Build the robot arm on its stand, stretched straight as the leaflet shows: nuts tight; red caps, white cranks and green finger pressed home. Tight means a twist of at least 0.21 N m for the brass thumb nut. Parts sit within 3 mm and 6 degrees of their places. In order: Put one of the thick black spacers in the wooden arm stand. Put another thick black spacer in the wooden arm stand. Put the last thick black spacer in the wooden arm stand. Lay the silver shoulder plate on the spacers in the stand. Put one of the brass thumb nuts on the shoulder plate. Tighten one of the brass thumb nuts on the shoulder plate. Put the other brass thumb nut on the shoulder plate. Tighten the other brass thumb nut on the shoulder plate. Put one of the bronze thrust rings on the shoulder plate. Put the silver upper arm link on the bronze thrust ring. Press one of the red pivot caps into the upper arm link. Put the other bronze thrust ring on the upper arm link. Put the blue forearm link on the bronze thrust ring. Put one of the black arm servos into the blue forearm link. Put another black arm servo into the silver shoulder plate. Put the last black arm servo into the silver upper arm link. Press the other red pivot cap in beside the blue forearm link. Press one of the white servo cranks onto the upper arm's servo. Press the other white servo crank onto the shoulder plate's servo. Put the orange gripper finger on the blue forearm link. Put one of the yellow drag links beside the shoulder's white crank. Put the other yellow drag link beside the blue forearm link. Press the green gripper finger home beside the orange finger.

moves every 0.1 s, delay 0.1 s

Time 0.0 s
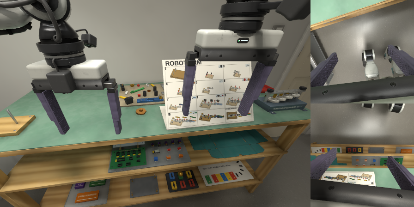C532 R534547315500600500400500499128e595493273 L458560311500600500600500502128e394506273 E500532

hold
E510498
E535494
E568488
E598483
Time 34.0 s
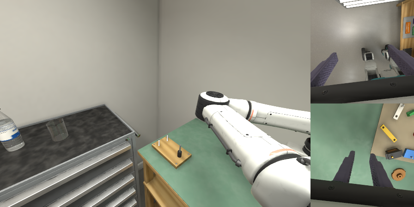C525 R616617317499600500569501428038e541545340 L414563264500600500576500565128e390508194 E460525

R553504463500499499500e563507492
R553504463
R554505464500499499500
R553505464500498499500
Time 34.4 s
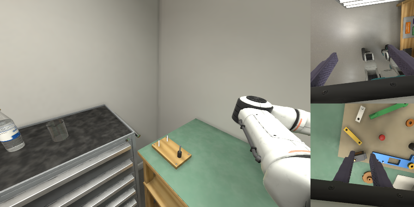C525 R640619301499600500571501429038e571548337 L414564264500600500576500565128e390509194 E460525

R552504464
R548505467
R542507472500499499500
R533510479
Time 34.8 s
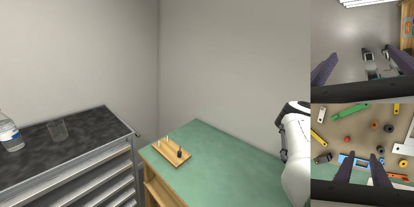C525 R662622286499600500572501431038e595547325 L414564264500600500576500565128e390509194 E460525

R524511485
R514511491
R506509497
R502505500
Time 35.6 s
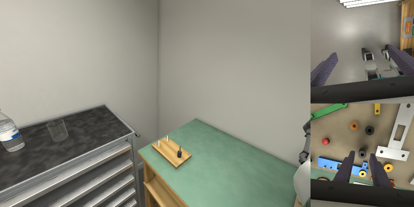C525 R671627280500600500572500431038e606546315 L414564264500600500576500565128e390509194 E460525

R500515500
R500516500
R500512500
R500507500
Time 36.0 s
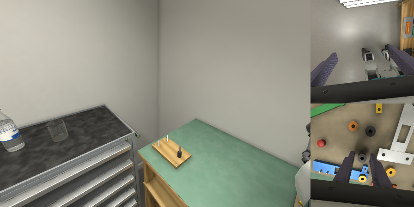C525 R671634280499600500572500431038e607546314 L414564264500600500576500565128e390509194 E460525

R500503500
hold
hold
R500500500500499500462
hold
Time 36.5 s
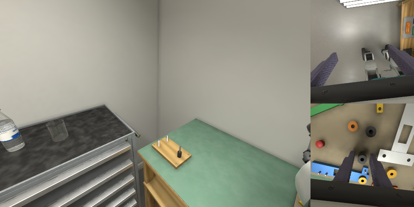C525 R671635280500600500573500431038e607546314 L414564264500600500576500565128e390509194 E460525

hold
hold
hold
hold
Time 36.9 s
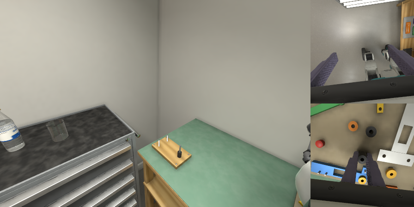C525 R671635280500600500573500432019e607546314 L414564264500600500576500565128e390509194 E460525

R500496500
R500489500
R500483500
R500483500
R500488500
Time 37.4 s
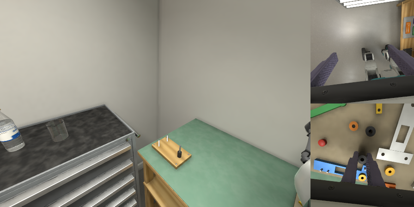C525 R671631280500600500573500432019e607546315 L414564264500600500576500565128e390509194 E460525

R500495500
hold
R500500500
hold
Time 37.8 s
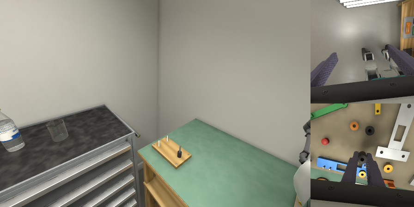C525 R671628280500600500573500432019e606546315 L414564264500600500576500565128e390509194 E460525

R498497502
R495491505
R486487514500501500500
R472487525
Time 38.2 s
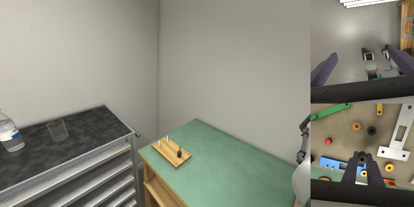C525 R669625282500600500573500432019e605546316 L414564264500600500576500565128e390509194 E460525

R461489535e457505535
R454492541500501500500e450507535
R451494543
R450494543500501501500
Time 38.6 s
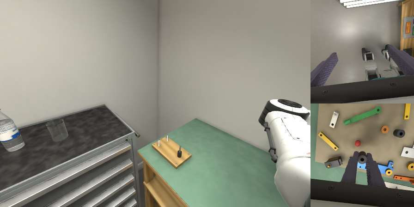C525 R652620297501600500572499430019e587547330 L414563264500600500576500565128e390509194 E460525

R449494543500501502500
R448494542500502502500
R448494541
R448494541500501501500
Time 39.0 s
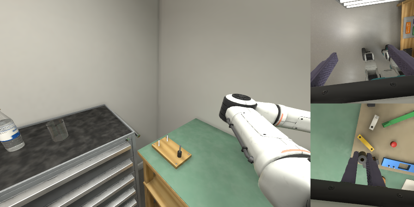C525 R629618316501600500570500429019e561547339 L414563264500600500576500565128e390509194 E460525

R448494541500501501500e440500499
R448494540
R447494539500501501500
R446494538
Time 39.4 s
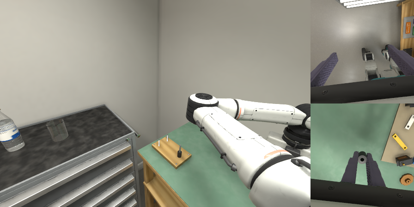C525 R606615333500600500570500428019e534546339 L414563264500600500576500565128e390509194 E460525

R446494538500501500500
R446494538
R446494537500501501500
R446494536500502501500
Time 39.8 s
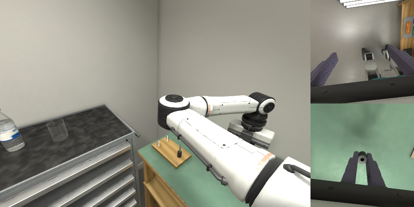C525 R582612350501600499569499427019e511544330 L414563264500600500576500565128e390509194 E460525

R445494536
R444494535501501501500
R444493535501501501500
R444493534
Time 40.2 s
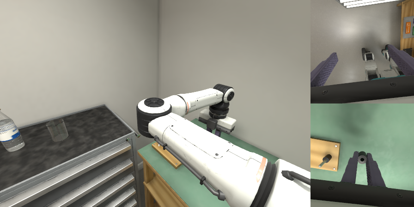C525 R557610365500600499567499426019e498543321 L414563264500600500576500565128e390509194 E460525

R443495534501501500500
R443497533
R443501532500501501500
R443504532500502501500
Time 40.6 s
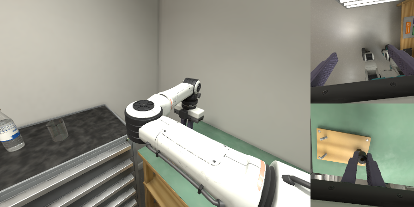C525 R532607379501600500566499425019e492542315 L414563264500600500576500565128e390509194 E460525

R446509529
R452513526501501501500
R462517521
R473520515
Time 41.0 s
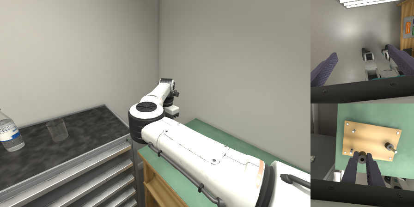C525 R509612391501600499565499424019e494544317 L414563264500600500576500565128e390509194 E460525

R485519509
R494514504501501501500
R500509501
hold
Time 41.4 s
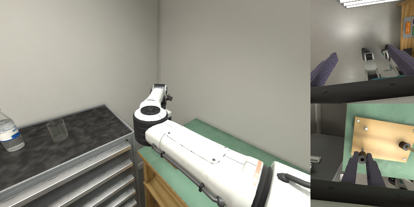C525 R503619394500600500564500423019e496548319 L414563264500600500576500565128e390509194 E460525

hold
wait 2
R500501501
R500503501
R501505500
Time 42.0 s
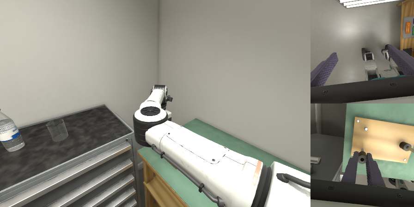C525 R503620394500600500564500423019e496548319 L414563264500600500576500565128e390509194 E460525

R500506500
R500504500
hold
hold
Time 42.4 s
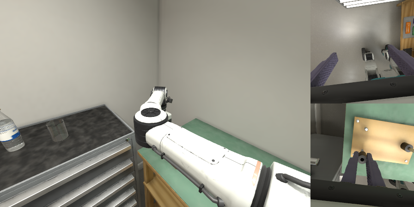C525 R503621394500600500564500423019e496549319 L414563264500600500576500565128e390509194 E460525

R500505500
R500511500
R500517500
R500519500
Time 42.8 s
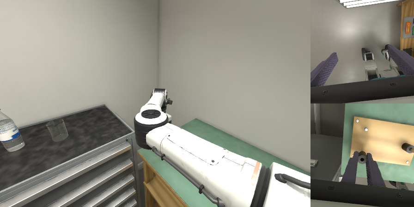C525 R503625394500600500564500423019e496551319 L414563264500600500576500565128e390509194 E460525

R500517500
R500514500
R500509500
R500506500
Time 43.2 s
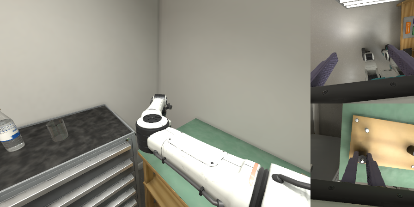C525 R503632394500600500564500423019e497554319 L414563264500600500576500565128e390509194 E460525

hold
hold
R500501500500500500510
hold
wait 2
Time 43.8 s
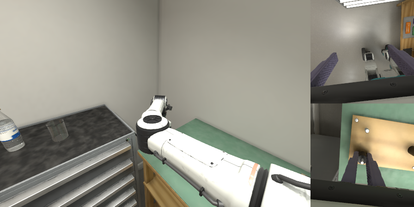C525 R503632394500600500564500423019e497555320 L414563264500600500576500565128e390509195 E460525

hold
hold
R500498500
R500492500
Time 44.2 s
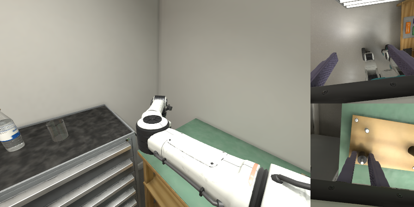C525 R503633394500600500564500423029e497555320 L414563264500600500576500565128e390509194 E460525

R501482500
R505468497
R512458493
R529462483500499500500
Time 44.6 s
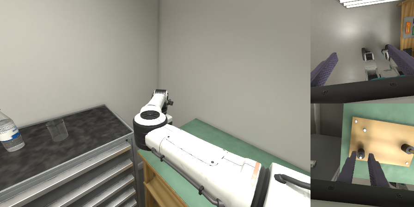C525 R505622393500600500564500423029e496551319 L414563264500600500576500565128e390509194 E460525

R545471473
R553482468499499500500
R556489467499499499509
R557496466499499499500
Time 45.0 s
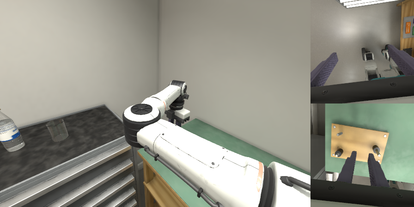C525 R524611382499600501565501424029e491544314 L414563264500600500576500565128e390509195 E460525

R557500466499498499500
R558503466
R558505466
R558506466499499500500
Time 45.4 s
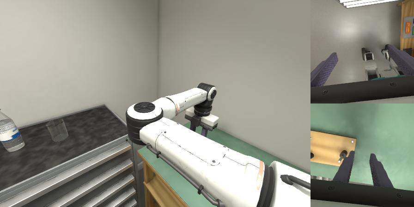C525 R549611367500600501567501426038e493544316 L414563264500600500576500565128e390509195 E460525

R558505467
R558505467499499499500
R557505466
R557505466499499499500
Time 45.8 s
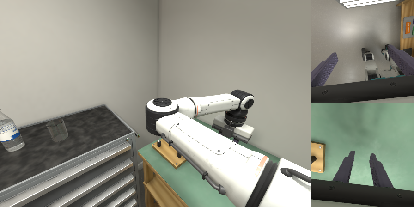C525 R575613353500600500568501427038e503545325 L414563264500600500576500565128e390509194 E460525

R557505466
R556505466500498500500
R556505467
R557504467500499499500
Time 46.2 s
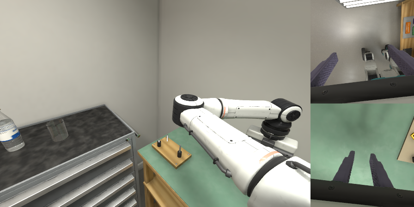C525 R600615338499600500569501428038e522546335 L414563264500600500576500565128e390509194 E460525

R557504467500499499500
R557505467500499499500
R557505466500499499500
R557504466500499499500
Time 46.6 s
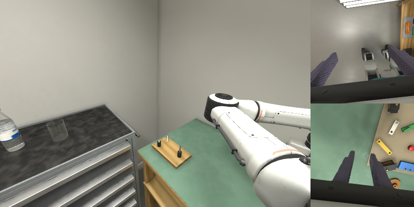C525 R625617324499600500570501429038e549547340 L414563264500600500576500565128e390509194 E460525

R556504467500499499500
R556504467500499499500e558505482
R557504467500499499500
R557505467500499499500
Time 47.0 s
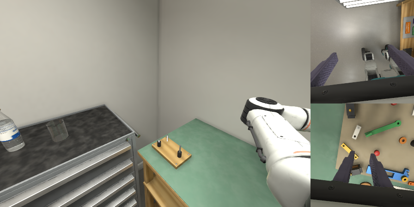C525 R650619309499600500572501430038e576548335 L414563264500600500576500565128e390509194 E460525

R555505468500499499500
R551505470500499499500
R545506474500499499500
R536509480
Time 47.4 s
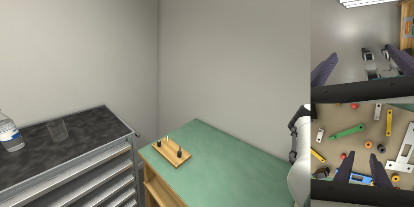C525 R674622296499600500573501432038e601547320 L414564264500600500576500565128e390509194 E460525

R526512486
R516512493
R507509498
R502505500
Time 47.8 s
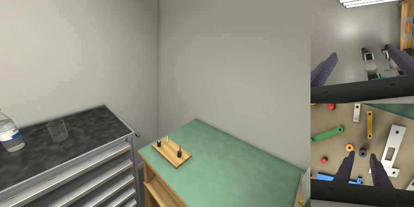C525 R683626290499600500573501432038e612546308 L414564264500600500576500565128e390509194 E460525

R501502501500499499500
hold
hold
R499505501
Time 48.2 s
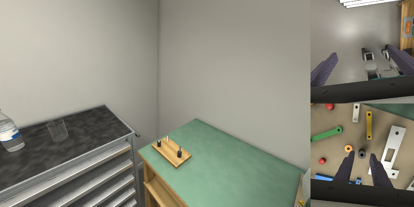C525 R684627290500600500574500432038e612546308 L414564264500600500576500565128e390509194 E460525

R499511501
R500515500
R500516500
R500512500
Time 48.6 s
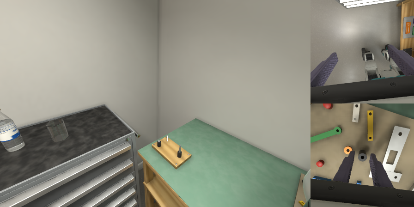C525 R684632291500600500574500433038e613546307 L414564264500600500576500565128e390509194 E460525

R500507500
R500503499
hold
hold
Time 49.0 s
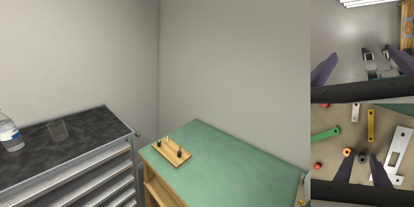C525 R684635290500600500574500432038e613547306 L414564264500600500576500565128e390509194 E460525

R500500500500500500462
hold
hold
hold
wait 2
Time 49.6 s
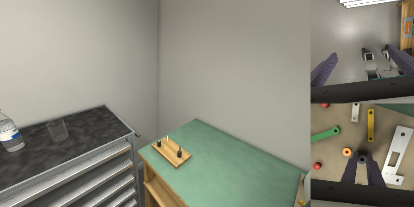C525 R684635290500600500574500432020e613547306 L414564264500600500576500565128e390509194 E460525

R500499500
R500492500
R500485500
R500483500
R500485501
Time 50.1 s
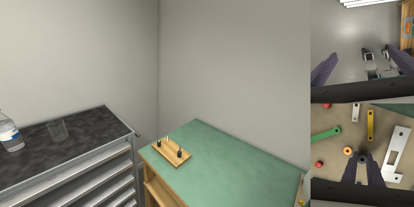C525 R684632290500600500574500432020e612546307 L414564264500600500576500565128e390509194 E460525

R500491501
hold
R500500500
hold
R499499500
